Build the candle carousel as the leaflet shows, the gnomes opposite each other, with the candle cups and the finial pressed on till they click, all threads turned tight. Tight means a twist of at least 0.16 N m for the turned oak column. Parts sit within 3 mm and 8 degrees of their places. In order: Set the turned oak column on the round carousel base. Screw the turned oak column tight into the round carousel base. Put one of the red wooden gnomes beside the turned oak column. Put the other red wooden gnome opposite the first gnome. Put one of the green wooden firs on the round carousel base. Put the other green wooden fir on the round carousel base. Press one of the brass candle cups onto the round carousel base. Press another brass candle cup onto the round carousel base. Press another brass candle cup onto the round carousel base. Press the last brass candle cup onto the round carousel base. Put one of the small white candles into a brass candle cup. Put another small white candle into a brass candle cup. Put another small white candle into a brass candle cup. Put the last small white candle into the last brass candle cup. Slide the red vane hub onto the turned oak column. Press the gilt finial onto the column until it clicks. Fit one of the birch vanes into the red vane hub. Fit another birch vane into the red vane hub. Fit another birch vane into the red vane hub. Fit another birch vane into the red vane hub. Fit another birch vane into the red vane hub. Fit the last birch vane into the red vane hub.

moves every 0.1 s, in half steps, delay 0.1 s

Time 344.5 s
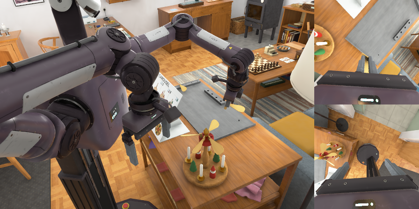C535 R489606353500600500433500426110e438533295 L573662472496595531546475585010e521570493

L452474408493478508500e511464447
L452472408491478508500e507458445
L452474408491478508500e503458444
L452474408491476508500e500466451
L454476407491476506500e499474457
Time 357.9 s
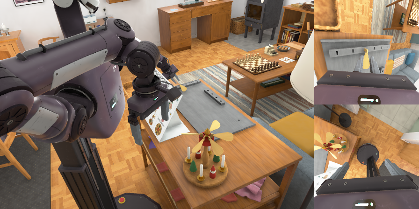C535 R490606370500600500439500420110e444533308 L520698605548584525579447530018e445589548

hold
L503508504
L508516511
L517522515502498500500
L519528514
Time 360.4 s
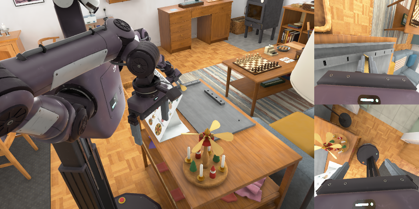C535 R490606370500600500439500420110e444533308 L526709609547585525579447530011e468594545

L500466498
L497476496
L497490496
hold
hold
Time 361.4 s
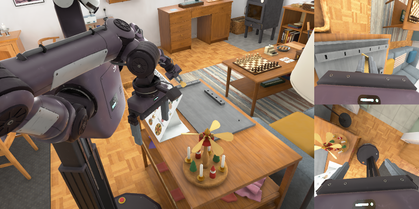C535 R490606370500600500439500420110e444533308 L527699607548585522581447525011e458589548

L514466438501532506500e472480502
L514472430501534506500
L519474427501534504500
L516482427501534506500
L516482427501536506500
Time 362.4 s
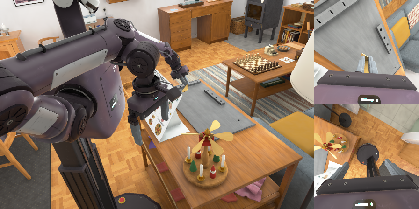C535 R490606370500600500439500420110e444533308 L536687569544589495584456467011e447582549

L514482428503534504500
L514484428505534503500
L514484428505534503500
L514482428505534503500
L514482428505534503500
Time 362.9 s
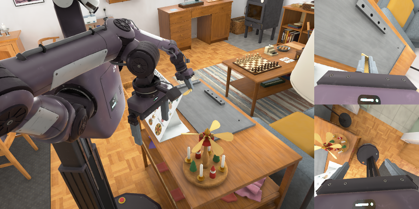C535 R490606370500600500439500420110e444533308 L540683549537591485569461439011e449581549

L514482428504534501500
L514482428504534501500
L512482430504534501500
L510482429504534501500
L505482427506534501500
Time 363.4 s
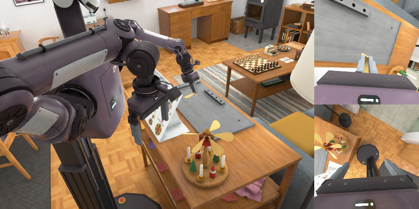C535 R490606370500600500439500420110e444533308 L544679530530593478546466418011e454583548

L503480428506534501500
L499482429504534501500
L497482427504534499500
L493482428506536499500
L489482429506534499500
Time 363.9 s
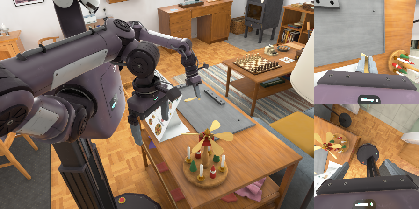C535 R490606370500600500439500420110e444533308 L545674510522594474516471406011e461585547

L487482429506534499500
L485482430506534499500
L485482430504534499500
L487482429504534497500e537504490
L487484429505534497500e540502488
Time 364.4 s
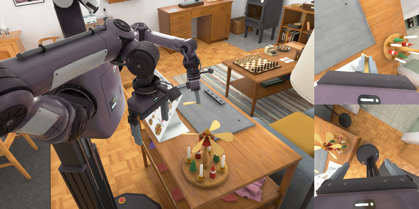C535 R490606370500600500439500420110e444533308 L542669490514595473483476404011e468588546

L487482429505534497500e546502484
L485482430504534497500e543502483
L485482428503534495500
L485484430503534495500
L485482430503534495500
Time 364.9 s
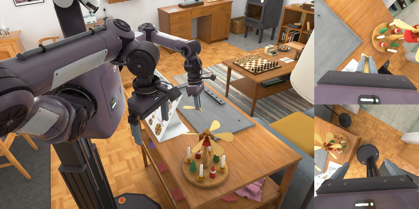C535 R490606370500600500439500420110e444533309 L538665471509596474452481414011e479588541

L485482430503534495500
L487482429503534495500
L487482429503534495500
L487482429501534496500e553484460
L487482429501534496500e552470456
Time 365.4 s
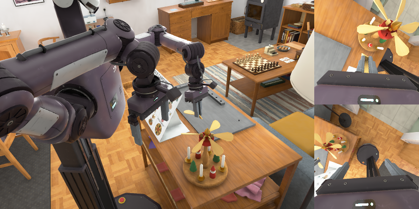C535 R490606370500600500439500420110e444533308 L535661451505596474426486435011e493589533

Re504498501 L486482433501534494500e548472455
L487484435501532494500e542468458
L488486443501528496500e539476459
L491486457499522496500e526486468
L492492471500516498500
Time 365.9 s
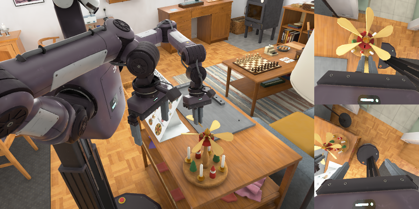C535 R490605370500600500439500420110e444533308 L532656434502597474409491460011e506581521

L495496485
hold
hold
hold
hold
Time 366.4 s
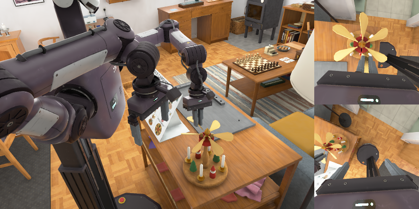C535 R490606370500600500439500420110e444533308 L532656431501597474407491464011e508580518

hold
L498500502
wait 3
L501500496500502502500
L506502489501502506500
L507504486502502508500
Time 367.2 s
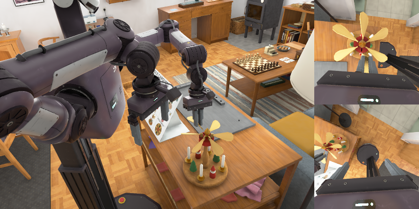C535 R490606370500600500439500420110e444533308 L532656431500597474407491465011e508580517

L508506488502502508500e515490474
L505508493501502506500e511488483
L503506495e506490491
L498508498e503496495
L496508501
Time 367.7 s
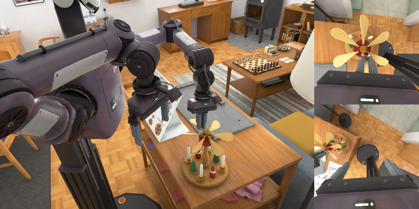C535 R490606370500600500439500420110e444533308 L534658428494597475407486466011e511578512

L496506501
L498504502498500502500
L498500502496502511500
L500498502494504522500
L503500504494506530500
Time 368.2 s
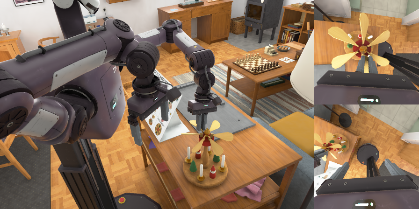C535 R490606370500600500439500420110e444533308 L534660428490596474407482467011e511579512

L505500503495506534500e519494463
L504502501499506535500e526482448
L504500499501504533500e525482442
L502502500503502526500
L502500500504502518500e516488452
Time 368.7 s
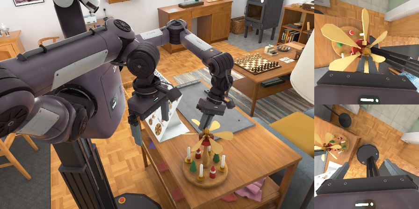C535 R490606370500600500439500420110e444533308 L536660428460587473416453472011e516577502

L500500500
L498500500502500502500
hold
hold
L498504500
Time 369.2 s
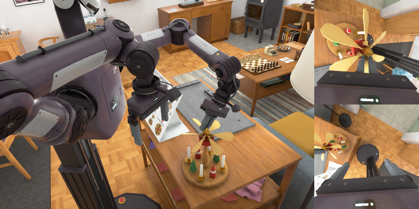C535 R490606370500600500439500420110e444533308 L536661428452584475420447472011e518576496

L500510500502500502500e506496480
L498512500e506496478
L498512500e502496491
hold
hold
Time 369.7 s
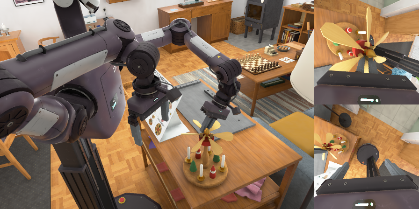C535 R490606370500600500439500420110e444533308 L537663428452584476421446471011e519575494

hold
hold
L498500500500500500508
hold
hold
hold
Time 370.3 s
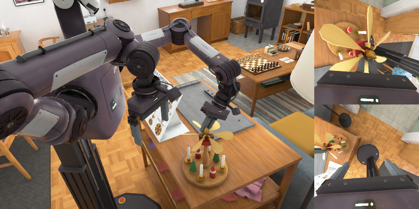C535 R490606370500600500439500420110e444533309 L537663428452584476421446471010e519575494

hold
hold
L498498502
L505488505
L512472508
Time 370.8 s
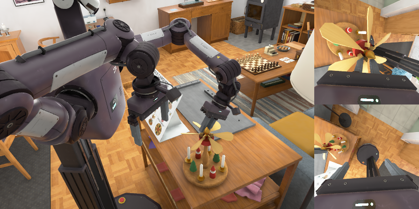C535 R490606370500600500439500420110e444533309 L537663428452584476421446471018e519575494

L519456510
L521442512e496452480
L514430507e492446483
L503422504e487444488
L496426501e483444489
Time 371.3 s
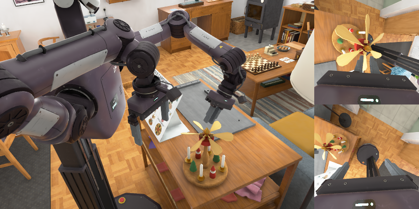C535 R490606370500600500439500420110e444533308 L542650430452584476421446471018e517565492

L496434501
L496448501
L498464500e489468486
L498482502
hold
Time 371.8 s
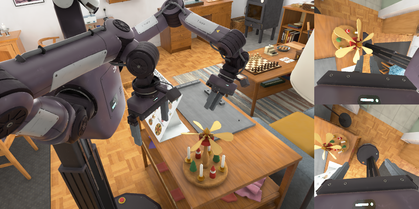C535 R490606370500600500439500420110e444533308 L542634430452584476421446471018e513553491

hold
hold
hold
hold
hold
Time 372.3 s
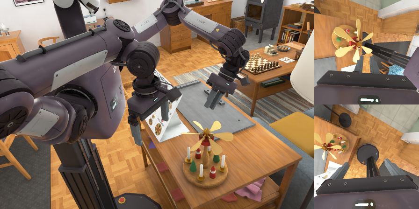C535 R490606370500600500439500420110e444533308 L542633430452584476421446471018e513552490

hold
hold
L498498500
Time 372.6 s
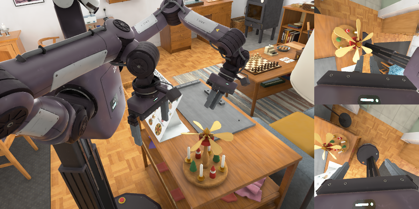C535 R490606370500600500439500420110e444533308 L542633430452584476421446471018e513552491

done
